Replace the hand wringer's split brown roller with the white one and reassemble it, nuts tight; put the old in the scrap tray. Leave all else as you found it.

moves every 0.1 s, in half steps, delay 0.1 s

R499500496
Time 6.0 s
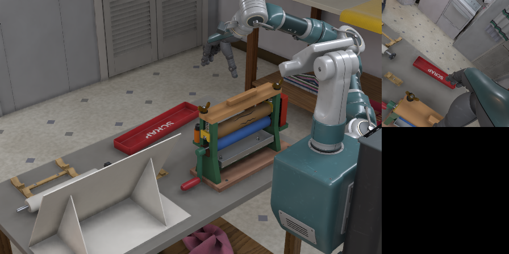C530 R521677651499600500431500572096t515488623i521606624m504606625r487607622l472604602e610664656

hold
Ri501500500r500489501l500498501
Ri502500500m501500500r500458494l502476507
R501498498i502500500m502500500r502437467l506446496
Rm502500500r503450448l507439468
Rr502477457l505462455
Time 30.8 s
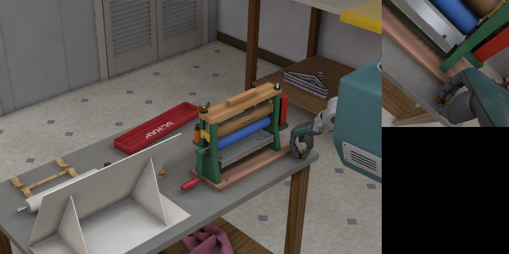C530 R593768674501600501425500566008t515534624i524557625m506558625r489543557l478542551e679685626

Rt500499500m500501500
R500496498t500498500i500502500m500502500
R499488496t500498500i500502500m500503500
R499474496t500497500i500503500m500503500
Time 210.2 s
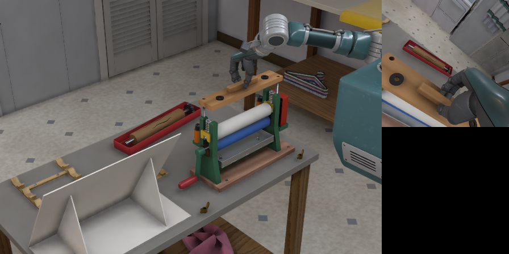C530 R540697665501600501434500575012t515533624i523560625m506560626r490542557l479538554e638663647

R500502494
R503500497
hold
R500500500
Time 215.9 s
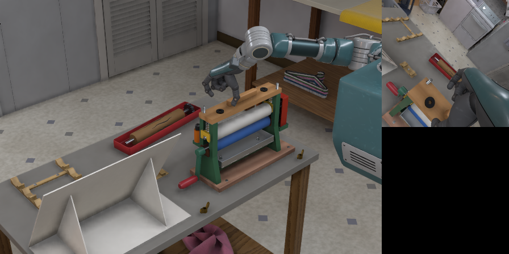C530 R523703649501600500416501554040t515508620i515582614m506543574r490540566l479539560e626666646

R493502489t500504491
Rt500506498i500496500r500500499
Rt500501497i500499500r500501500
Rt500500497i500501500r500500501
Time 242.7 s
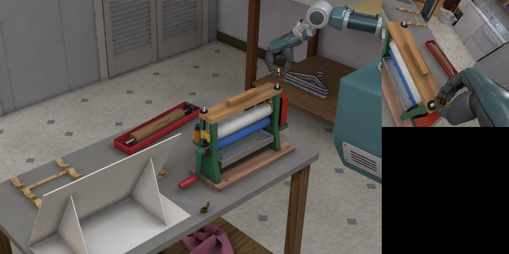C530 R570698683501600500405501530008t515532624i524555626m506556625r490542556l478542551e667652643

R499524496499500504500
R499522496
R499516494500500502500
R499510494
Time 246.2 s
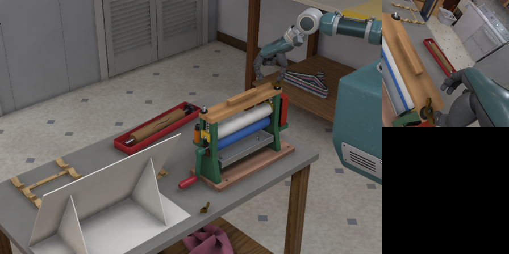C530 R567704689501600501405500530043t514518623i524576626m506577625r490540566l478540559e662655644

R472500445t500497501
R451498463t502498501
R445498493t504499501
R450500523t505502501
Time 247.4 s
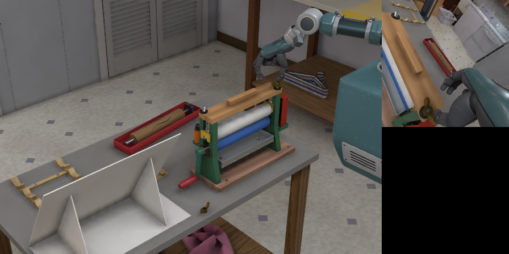C530 R567704689501600501404500530040t515521624i524576626m506577625r490540566l478540559e662655644

R474500445t500494501
R451500461t502495501
R442500492t503497500
R449500519t504500500
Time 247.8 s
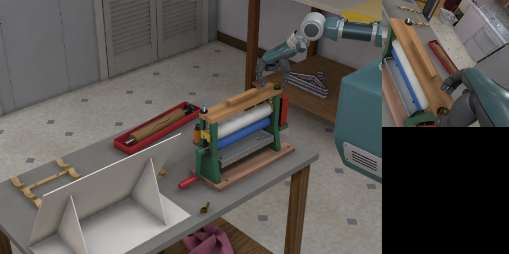C530 R564705680501600501404500529049t511513624i524576626m506577625r490540566l478540559e663656644

R470498543t504503500
R495498553t503506500
R524498547t501507500
R545498532t497507500
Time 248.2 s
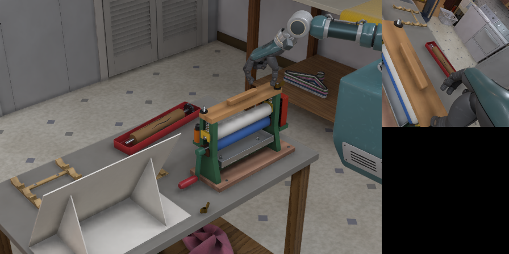C530 R557705687501600500404501529051t519510625i524576626m506577625r490540566l478540559e655657646

R559500506e545486491
R557500479t493501500e556486486
R540502455t493496500
R513502439t496494500
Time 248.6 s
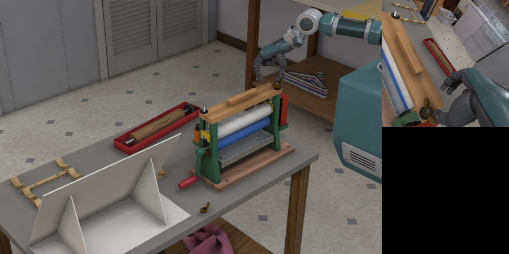C530 R566705689501600501405500530040t516522624i524576626m506577625r490540566l478540559e662655645

R477500444t499494500
R452498458t502495500
R441500488t504497500
R446500516
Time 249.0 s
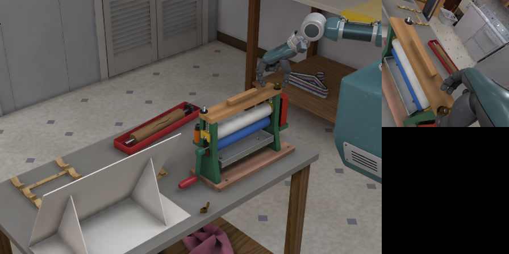C530 R563705679501600501404500529049t511512624i524576626m506577625r490540566l478540559e661656645

R467498539t504502500
R490498552t503504500
R522498548t501506500
R544498534t498506500
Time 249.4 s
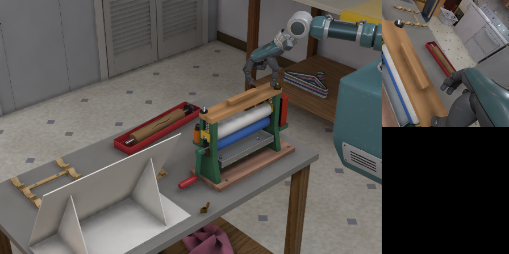C530 R557705686501600500404501529051t518510624i524576626m506577625r490540566l478540559e655657646

R558500508t496504500
R558500483t494501500
R541502459t493497500
R517502444t495493500e534490489
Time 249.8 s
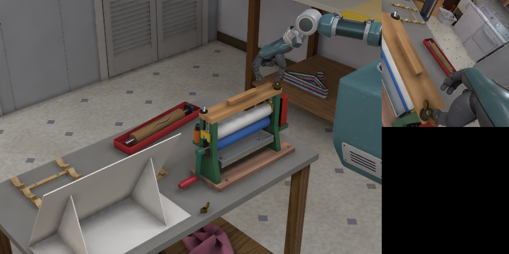C530 R566705689500600501404500530040t517522624i524576626m506577625r490540566l478540559e661657644

R484502444t498494500e506494499
R463498460t501495500
R458500482
R467500498t504499501
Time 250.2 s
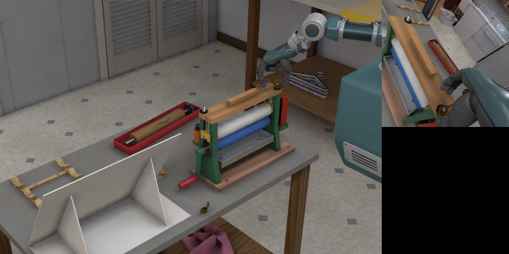C530 R566706681501600501404500530048t510514624i524576626m506577625r490540566l478540559e664655644

R477500506t505501501
R484498508t504504501
Rt503506500
Rt502508500
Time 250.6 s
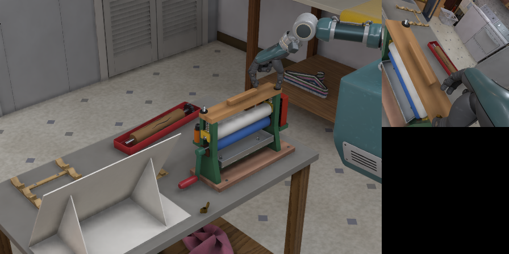C530 R560706681501600501404501529053t514508625i524576626m506577625r490540566l478540559e659657645

Rt502510500
Rt501510500
Rt501511500
Rt500511499
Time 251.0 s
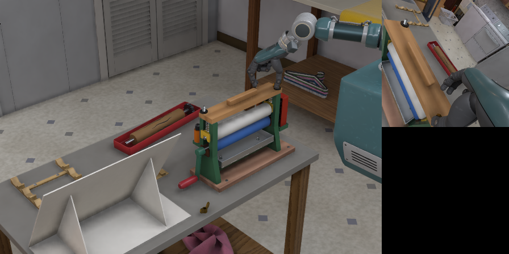C530 R560706682501600501404501529051t516510625i524576626m506577625r490540566l478540559e659657645

R496498501
R493498506t500510499
R488496511t499509499
R487496514
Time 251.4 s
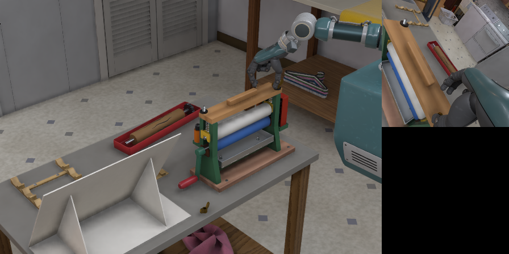C530 R560706682501600501404501530048t517513625i524576626m506577625r490540566l478540559e658657645

R488496511t497510499
hold
Rt495513499
Rt494513499
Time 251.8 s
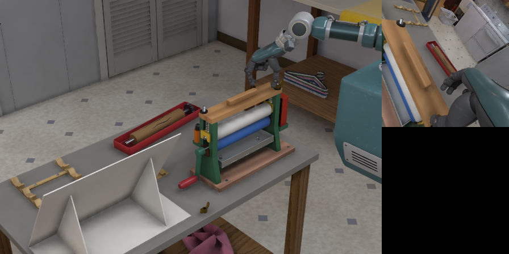C530 R558706684501600500405501530050t519511625i524576626m506577625r490540566l478540559e656657646

Rt493514499
R497498505t493515498
R500498508t492515498
R502498514t492516498
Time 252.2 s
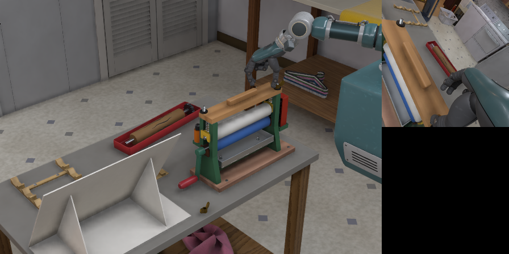C530 R558706684501600500405501530050t518511625i524576626m506577625r490540566l478540559e656657646

R502496518t491516498
R501496518
Rt488515497
R499498513t487515497
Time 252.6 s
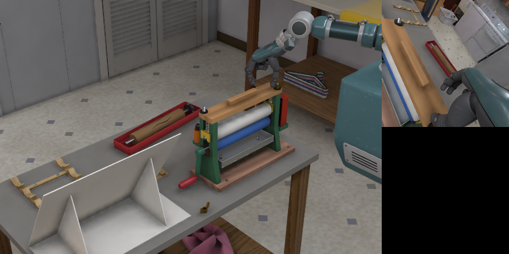C530 R559706685501600500405501530047t520514625i524576626m506577625r490540566l478540559e655657646

Rt486515497
Rt485515497
Rt484515497
R498496507t492506499i499498500
R499496496t495511498i499494499m500496499r500500499l501500499
R498496486t497523496i499489498m500490498r500500497l501500498
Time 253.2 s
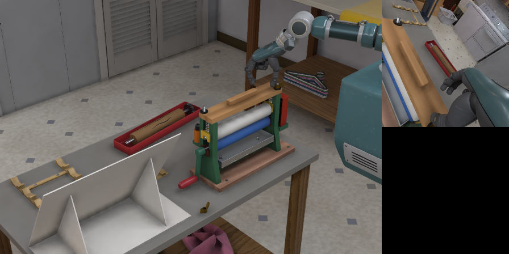C530 R559706685501600500405501530047t520514625i524576626m506577625r490540566l478540559e655657646

R498492478t498535490i499484496m500485495l501500497
R498486476t495498501i500504501m501503501r500500501l500499501
R501476479l500500502
R502470485i501511502l500500502
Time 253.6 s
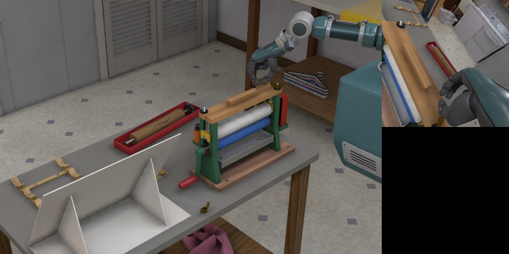C530 R558705683501600501405500530011t517539620i523564623m506566622r490540564l479539557e657657646

R502468491t500492501
R501472489
R502476483
R506486466500502500500
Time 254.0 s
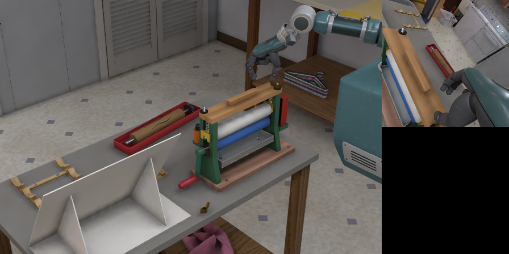C530 R558699681501600501404500530041t515519625i524575625m507575625r490540566l479539559e658655646

R507500438500506500500
R505514414500508500500
R498528395500508500500e519504493
R491538391500508500500e509508496
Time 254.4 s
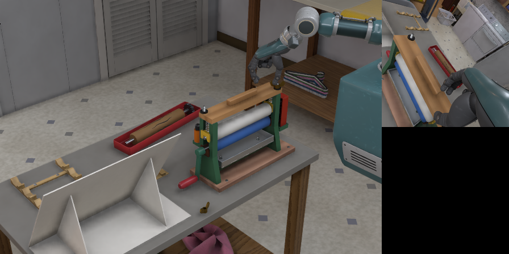C530 R559699670501600501406500533041t515519625i524575625m507575625r490540566l479539559e662655645

R484548388498508499500e494516500
R475552393498508499500
R468554397500508500500
R461556403500508500500
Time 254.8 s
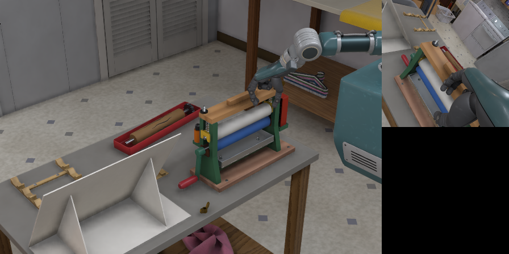C530 R556708649501600501408500538041t515519625i524575625m507575625r490540566l479539559e661658644

R456558406500508500500
R448562410500508500500
R443562415500510500500
R439564421500510500500e412558485
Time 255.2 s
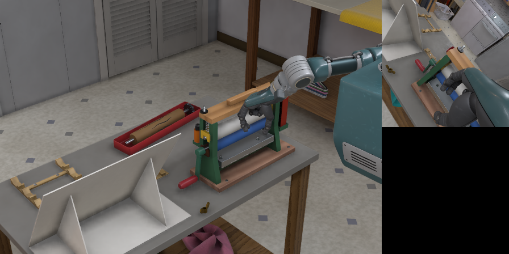C530 R546721629501600501410500544041t515519625i524575625m507575625r490540566l479539559e644672644

R434566426500508500500
R429568433500508500500
R425570439500508500500
R422570445500510500500
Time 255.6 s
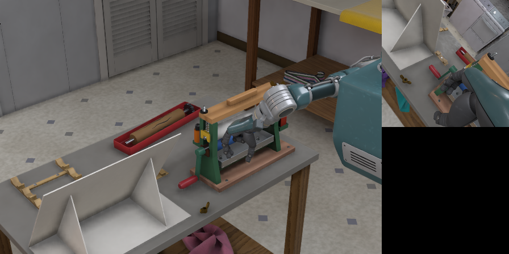C530 R532735615501600501413501550041t515519625i524575625m507575625r490540566l479539559e625684638

R422574452500508500500e415546451
R428574459500508500500e426538451
R436572469500508502500e438534452
R453564479502506501500e454530458
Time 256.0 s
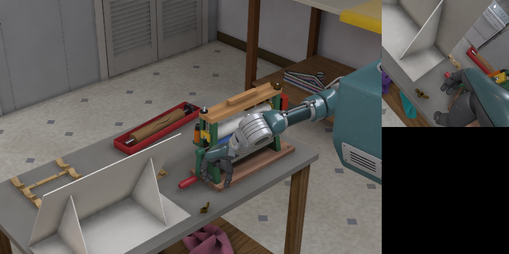C530 R517750606502600500416501555041t515519625i524575625m507575625r490540566l479539559e610693628

R472548488502504501500e474520471
R488528495
R498512499
R500504498
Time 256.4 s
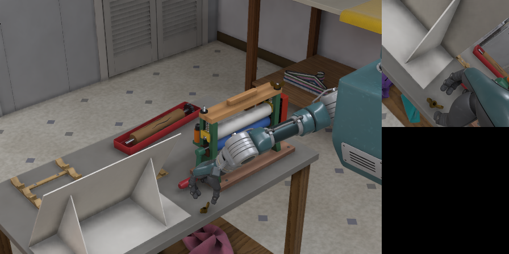C530 R511758604501600501418500557041t515519625i524575625m507575625r490540566l479539559e606695624

hold
hold
R500510500t500504500i500498500m500498500
R498524500t500507500i500495500m500495500
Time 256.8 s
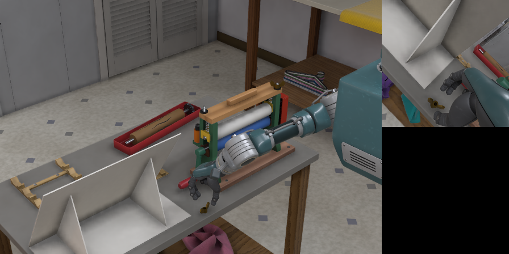C530 R511759604501600501418500557041t515519625i524575625m507575625r490540566l479539559e606696623

R498536500t500507500i500495500
R500538498t500506500i500495500m500495500
R499532496t500505500i500495500m500495500
R499522496t500505500i500495500m500495500
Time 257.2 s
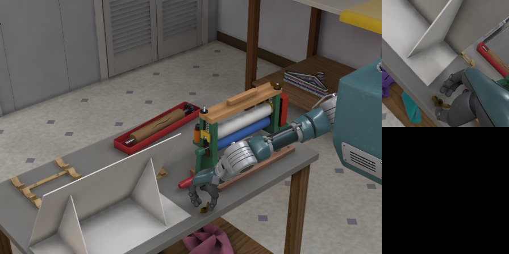C530 R511766604501600501418500557027t515527625i524569625m507569625r490540566l479539559e606698621

R500510498t500505500i500495500m500495500
Rt500505500i500495500m500495500
Rt500505500i500495500m500495500
Rt500505500i500494500m500495500
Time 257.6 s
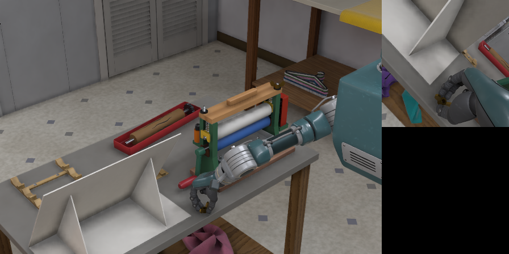C530 R511768604501600501418500557013t515534625i524561626m507562625r490540566l479539559e606699620

Rt500505500i500494500m500495500
Rt500500499i500494500m500499500
Rt500505498i499498499m499498499
Rt501510496i499498498m499496497r500500498l500500498
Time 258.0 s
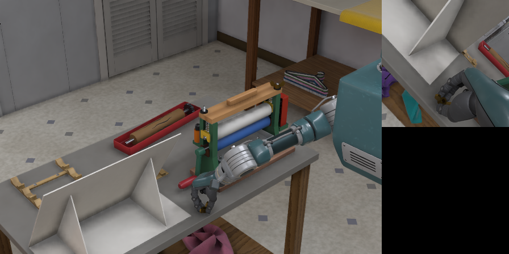C530 R511768604501600501418500557010t515534625i524557626m507560626r490540566l479539559e606699620

Rt501511497m500496498r500500497
Rt500507498m500497499l501500497
Rr500500497
R499488496m500496498r500500497l501501498
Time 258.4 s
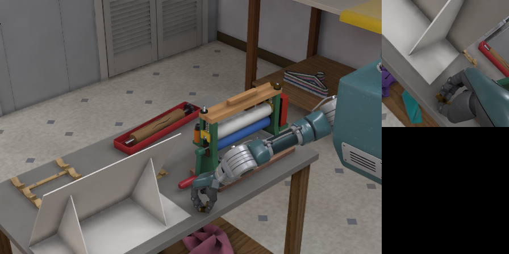C530 R511768604501600501418500557008t516536624i524558625m506561626r490540563l479539557e606699620

R500472498l500500498
R495446505500496500500e498474525
R493422512500492500500r500501498l500501498e497460536
R486402524500490500500e496450540
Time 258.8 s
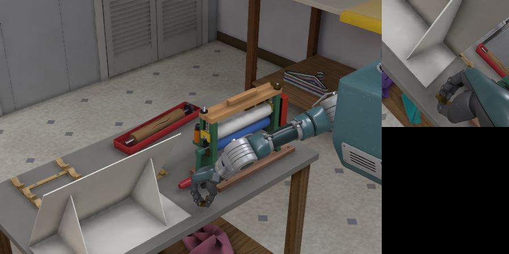C530 R510759606501600501416500555008t515536624i524558625m507560625r490540560l479540554e606695624

R484396533500490500500e496446540
R482392542500488500500e496442540
R485394545500488500500r500501499e500440539
R488394549500488500500e501438537
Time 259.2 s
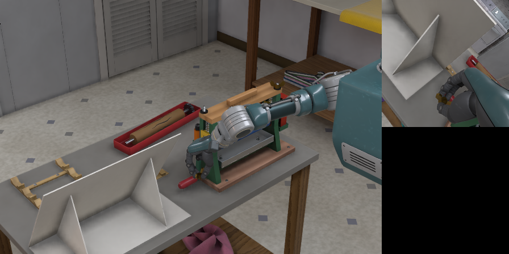C530 R507737614500600501412500548008t515536624i524558625m507560625r490541559l479541553e606684632

R490396552500488500500
R493398555500488500500
R496400559500490500500
R501402562500490500500
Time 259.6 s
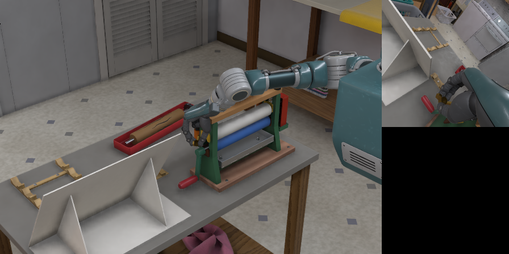C530 R506720624500600501409500542008t515536624i524558625m507560625r490542558l479541553e607675638

R506402563500488500500
R512408565502488500500
R517418566502490500500e522448521
R521442559500492500500
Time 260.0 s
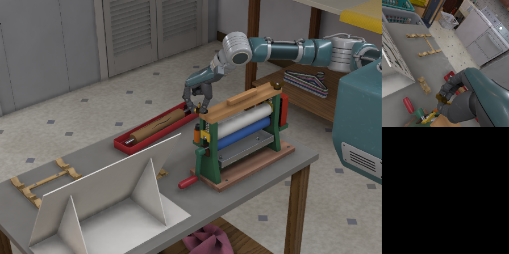C530 R507701637501600501406500534008t515536624i524558625m507560625r490542558l479541553e610664643

R522466548500494500500
R515498527500496500500
R507516511
R501518498500498500500
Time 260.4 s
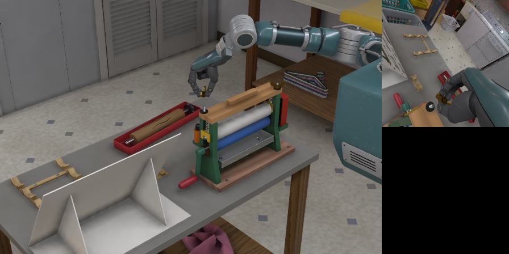C530 R511695646500600501405500531008t515536624i524558625m507560625r490542558l479541553e615659645

hold
hold
hold
R501510496502500501500
R503520495
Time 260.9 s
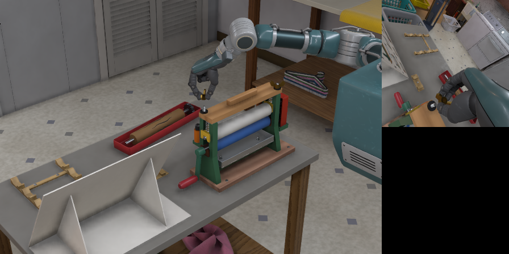C530 R511697646500600501405500530008t515536624i524558625m507560625r490542558l479541553e616660645

R502526493503500503500
R502524493503500505500
R500518494
R500510494
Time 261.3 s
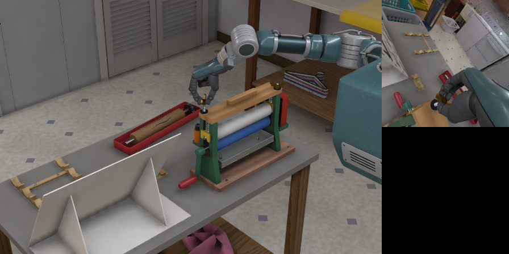C530 R511702646498600503405497530008t515536624i524558625m507560625r490542558l479541553e617663645

R501504496
R503504495
R502502500
R500502500t499506499m500495498
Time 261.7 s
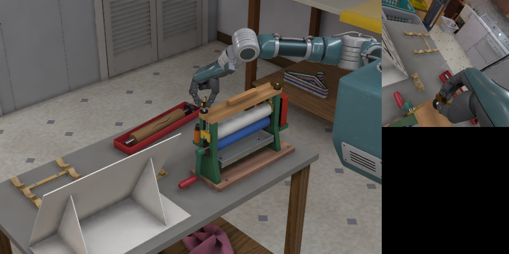C530 R512703645498600503405497530008t515536624i524558625m507560625r490542558l479541553e618664645

R498500499
R497502497l500500499
R499504496502500500500t500507498
R501506496m499495498r499501499
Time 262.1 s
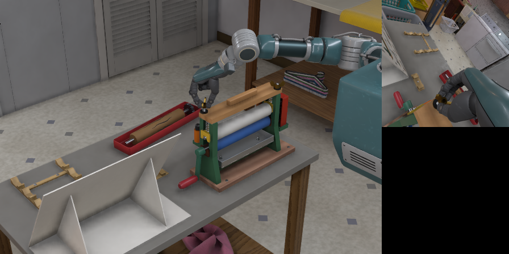C530 R511704646498600503405497530008t515536625i524557625m507560625r490542558l479541553e618664645

R501508496t500508498
R499510496
R500506498m500494498r500500499
hold
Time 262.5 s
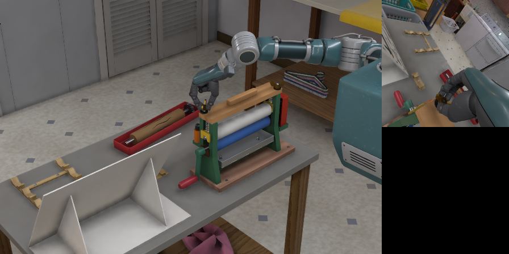C530 R511706645498600504405497530008t515536625i524557625m506560625r490543558l478541552e618665644

Rt500508497l500501499
Rr500501499
hold
R500502498t500504499i500499500m500497499
R501504498t500500501i500500501m500500501r500499500l500499501
Rt500499500i500501500m500501500
Rt500499500i500502500m500502500
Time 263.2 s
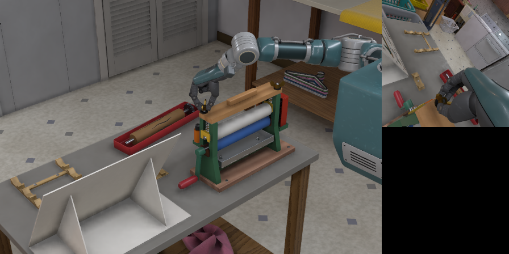C530 R511706646498600504405497530009t515535625i524558626m506561626r490543557l478541552e618665644

R490496494498500499500t500498499i500503499m500502499
R472488487495500495500t500497500i500503500m500503500
R456486480494500493500t500490500i500509500m500508500r500499504l501499502
R449490480t500486499i500514501m500513500l501498503
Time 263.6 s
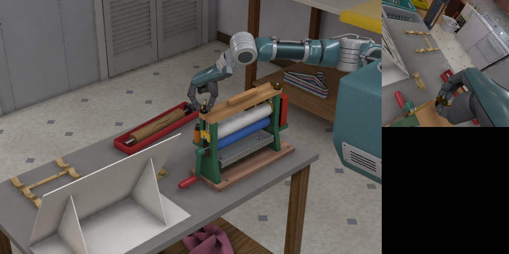C530 R510706645499600502405499530016t515531625i524560625m506563625r490542557l478541552e615665644

R450496492t500485498i500514500m500512500l501499506
R452498512t501490498m500507500r500498504
R465498534
R488498550t501502499r500499503l500500502e485490498
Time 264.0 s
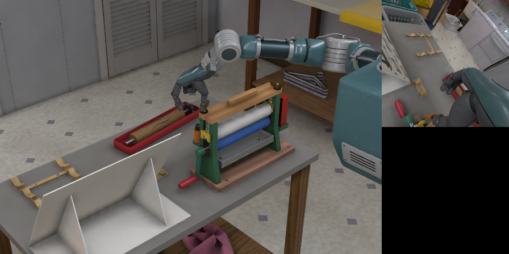C530 R499705645502600500405502530052t515509624i524576625m506576625r490540562l478539558e603663640

R517500551t499505500r500500502e515492509
R543500539t498506500e539496517
R557500514t495506500r500501501
R558502485t494504500r500501501l501500500
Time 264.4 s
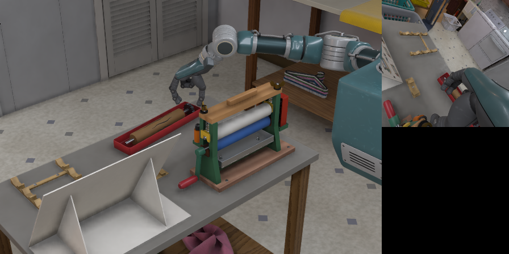C530 R501705653501600500405501530048t520514623i524576625m506577625r490539565l478539559e606662642

R543504458t495500501
R515502438t497498501
R485500440
R457500453t502498501
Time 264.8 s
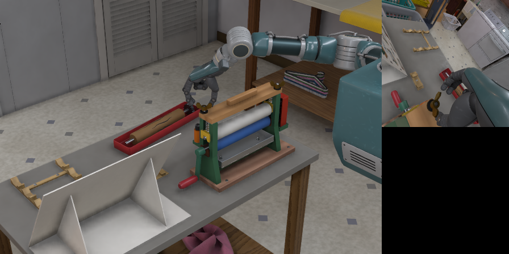C530 R509705648501600501405501530043t511519624i524576625m506577625r490540566l479539559e614663644

R446500481t504498501
R445498512t506501501
R462498538t505503500
R487498553t503505500
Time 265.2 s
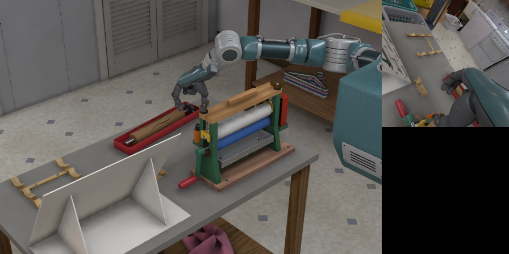C530 R500705644502600500405502530049t514513625i524576625m506577625r490540566l479539559e605664641

R517500551t500505499
R543498539t498505499
R555500513e552498520
R558500483t496500500
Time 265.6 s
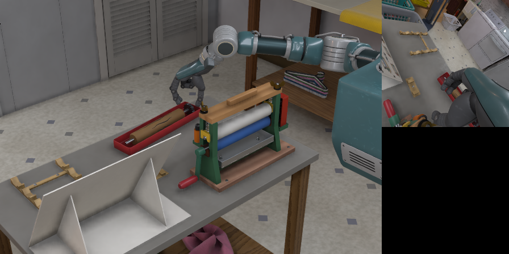C530 R503705654501600500405501530041t519521624i524576625m506577625r490540566l479539559e609663643

R541502457t496497500
R516502440
R485500440t499495501
R457500453t501495501
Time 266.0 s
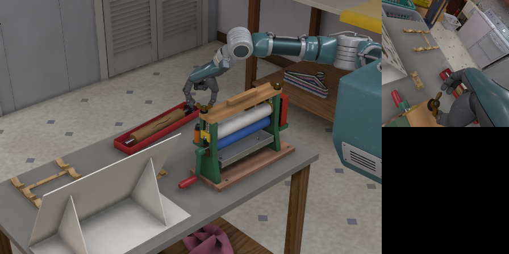C530 R510705648501600501405501530041t513521624i524576625m506577625r490540566l479539559e614664644

R445500479
R445498510t504500500
R462498537
R485498553t502504500
